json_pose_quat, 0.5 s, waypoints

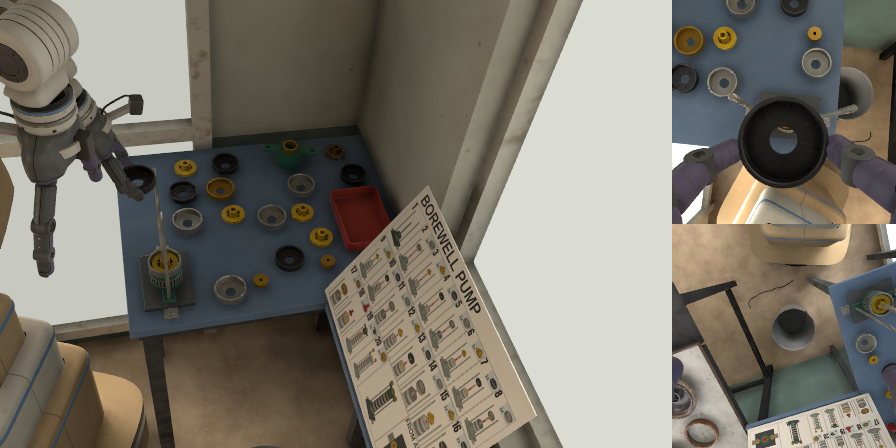R 339 -67 443, 0 0 -100, 0 100 0, 126, tips 0 -74 146, 0 74 147. L 314 160 276, 34 19 -92, 51 -86 1, 51, tips 0 34 146, 0 -34 146. Base. Camera 649 -576 1080, -1 67 -75, 98 14 11
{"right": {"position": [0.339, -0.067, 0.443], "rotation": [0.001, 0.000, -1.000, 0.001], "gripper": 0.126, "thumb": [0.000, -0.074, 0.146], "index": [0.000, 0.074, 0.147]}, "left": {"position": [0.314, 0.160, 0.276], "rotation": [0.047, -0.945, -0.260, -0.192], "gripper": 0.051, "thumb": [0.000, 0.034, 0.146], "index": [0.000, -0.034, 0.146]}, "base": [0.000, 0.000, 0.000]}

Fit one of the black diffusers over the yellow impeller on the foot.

{"right": {"rotation": [0.000, 0.000, -1.000, 0.000]}, "left": {"position": [0.343, 0.168, 0.177], "rotation": [0.036, -0.963, -0.189, -0.188], "gripper": 0.036, "thumb": [0.000, 0.023, 0.144], "index": [0.000, -0.018, 0.143]}}
